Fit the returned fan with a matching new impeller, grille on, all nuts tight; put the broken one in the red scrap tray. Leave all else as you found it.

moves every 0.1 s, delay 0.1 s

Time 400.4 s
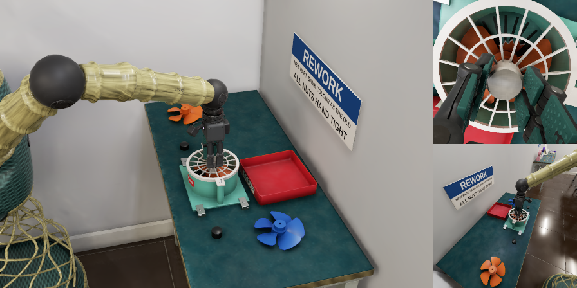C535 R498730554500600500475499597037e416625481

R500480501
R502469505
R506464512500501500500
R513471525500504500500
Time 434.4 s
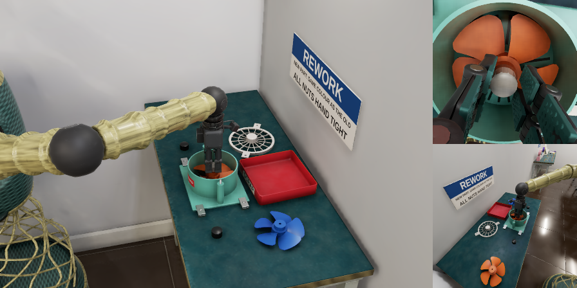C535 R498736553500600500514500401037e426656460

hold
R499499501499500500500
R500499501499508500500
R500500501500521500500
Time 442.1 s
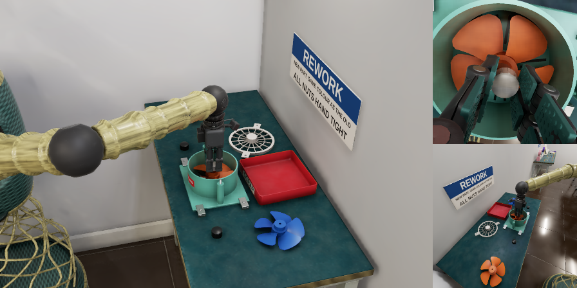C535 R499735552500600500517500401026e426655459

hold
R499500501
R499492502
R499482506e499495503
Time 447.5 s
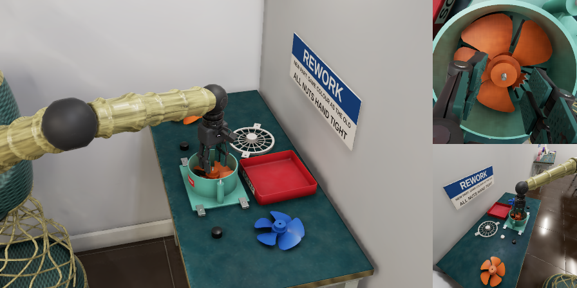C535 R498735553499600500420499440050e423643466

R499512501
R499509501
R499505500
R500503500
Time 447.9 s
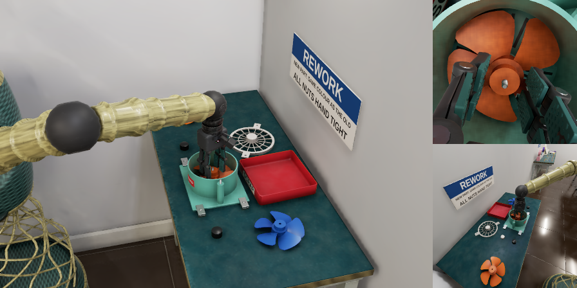C535 R498740554500600500420500440044e424645466

hold
hold
R499499501500500500484
hold
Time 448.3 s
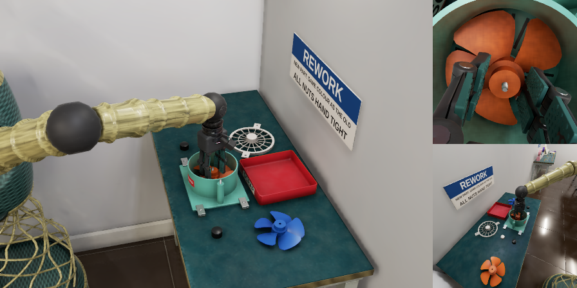C535 R498741554500600500420500440044e425646466

hold
hold
R500498500
R500489500500500500496
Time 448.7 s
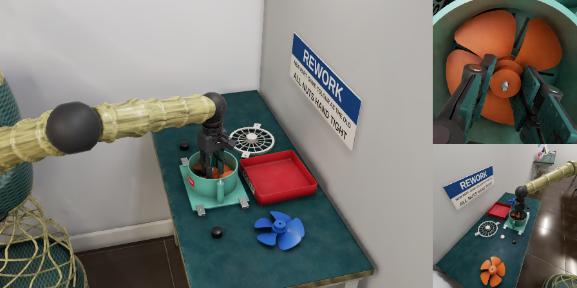C535 R498741554500600500420500440031e425645467

R500477500
R499464500
R499458501e491489498
R499458501e491490498
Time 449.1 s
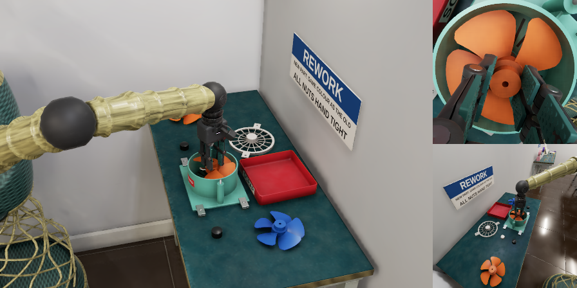C535 R498730554500600500420500440031e422642466

R502464500
R510477501
R520491502
R536501503
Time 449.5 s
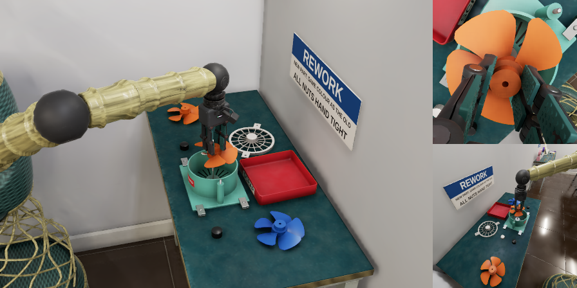C535 R500717554500600500420500440031e420639467

R548505503500501500500e523510527
R553506504e526514530
R554506504e525515532
R553507503e525517534
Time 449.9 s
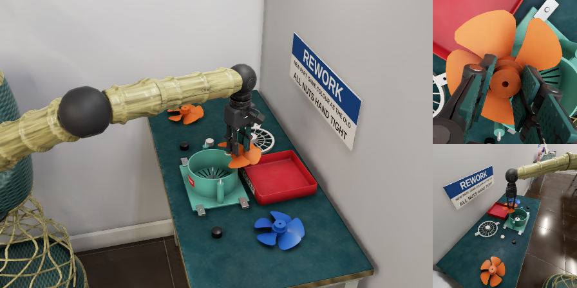C535 R521719555499600500419499441031e429642478

R552510503500501499500e525520535
R550518504e524524535
R545525503e523527533
R534525502e518524525
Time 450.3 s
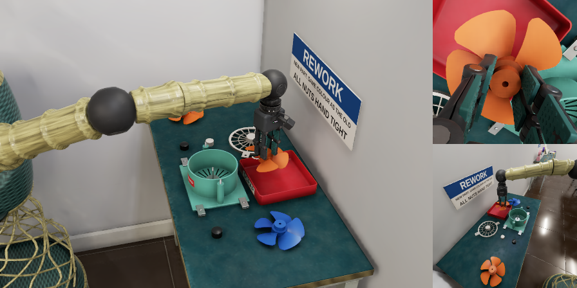C535 R543725556499600500419499442031e440651493

R521520501e511517515
R509510501e504508506
Re501502501
hold
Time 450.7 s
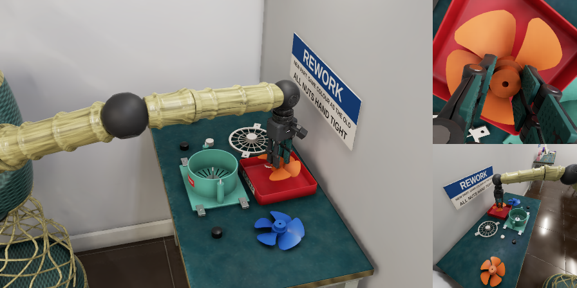C535 R551732557499600500419500442031e446659501

hold
R500506501
R500514501
R500521501
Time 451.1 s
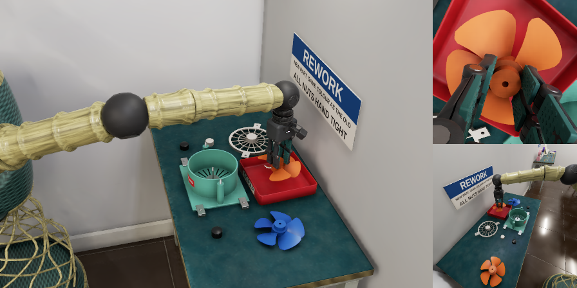C535 R551734557500600500419500441031e446659501

R500523500
R499521500
R499517500
R499511500
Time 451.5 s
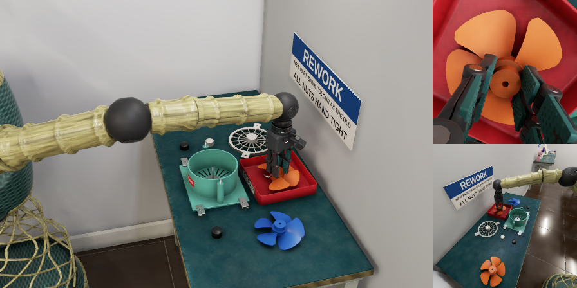C535 R551743557500600500419500441031e447662501

R500506500
R500502501
hold
hold
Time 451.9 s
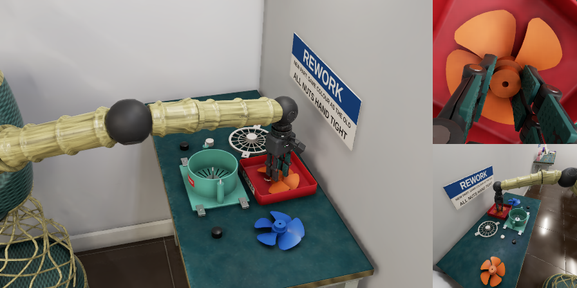C535 R551746557500600500419500442031e448664501

hold
R499500500500500500519
hold
hold
hold
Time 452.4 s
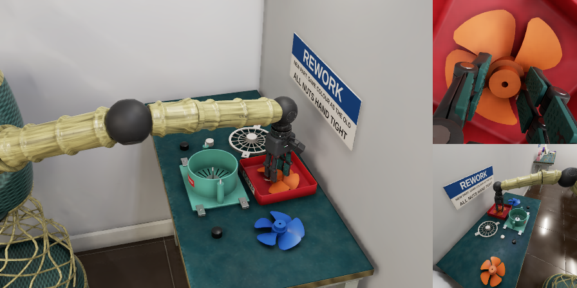C535 R551746557500600500419500442051e447664501

R500494501
R500485501e498497499
R497477504e497493499
R492474509e495488500
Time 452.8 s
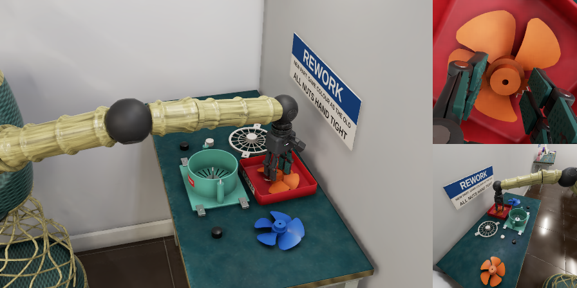C535 R551743557500600500419500442050e447663501

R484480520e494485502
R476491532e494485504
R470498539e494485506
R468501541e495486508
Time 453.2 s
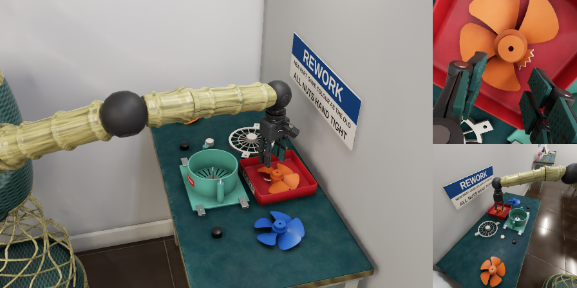C535 R545736565500600500419500442050e445657501

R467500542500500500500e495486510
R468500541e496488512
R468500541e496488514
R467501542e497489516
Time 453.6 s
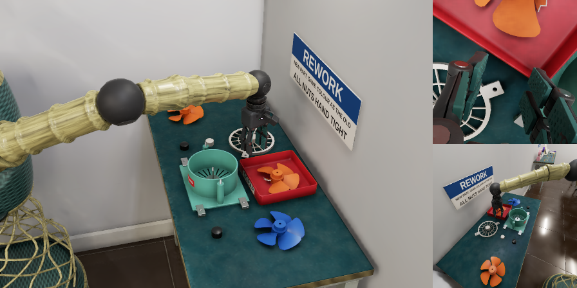C535 R531736582500600500419500442050e443651506

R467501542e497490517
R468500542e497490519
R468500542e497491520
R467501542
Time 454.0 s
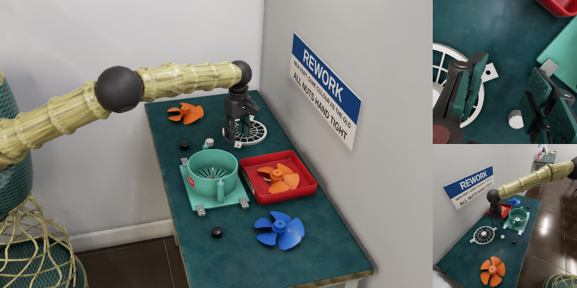C535 R517737600500600500419500442050e441646513

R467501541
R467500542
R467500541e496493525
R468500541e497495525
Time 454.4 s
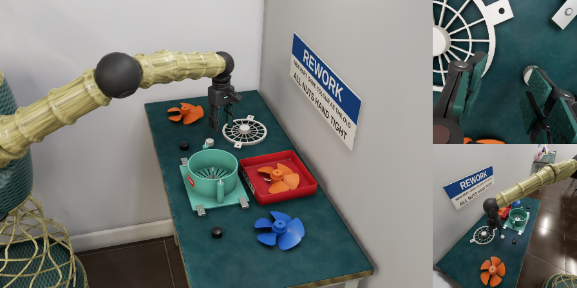C535 R503737618500600500419500442050e439642524

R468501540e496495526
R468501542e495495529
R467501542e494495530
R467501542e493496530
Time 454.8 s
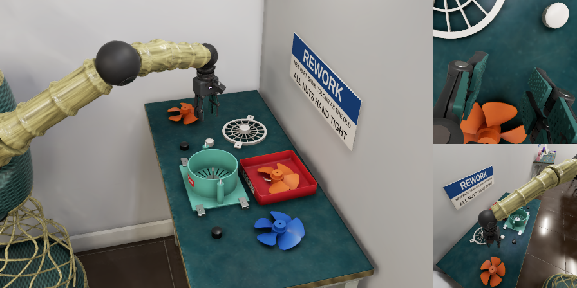C535 R489738636500600500419500442050e437639536

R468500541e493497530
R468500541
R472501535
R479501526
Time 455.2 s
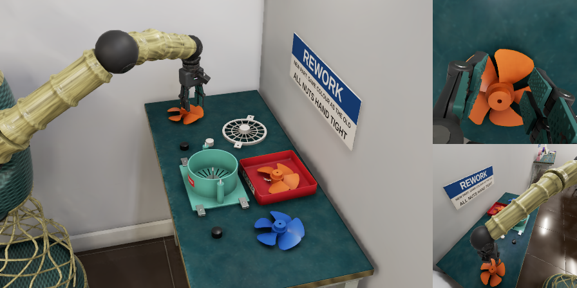C535 R475738653500600499419500442050e434638549

R487500515
R495499506
hold
hold
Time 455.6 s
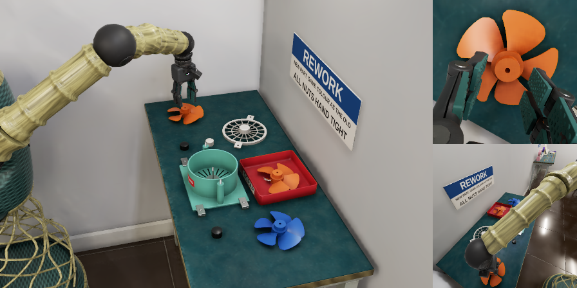C535 R469738661500600500419500442050e432637556

hold
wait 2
R500501499
hold
hold
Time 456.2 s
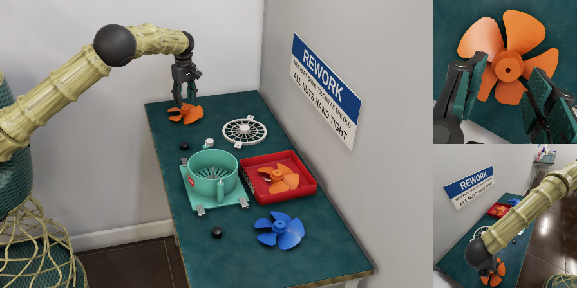C535 R469738661500600500419500442050e432637555

hold
R500504499
R500509498
R501513497
R500515498500500500494
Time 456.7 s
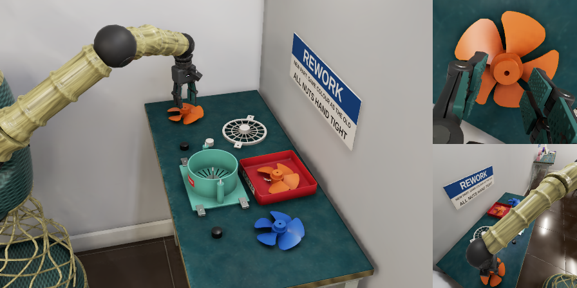C535 R469740660500600500419500442050e433638555

R500513499e505507499
R500510499
R500505500
R499502500
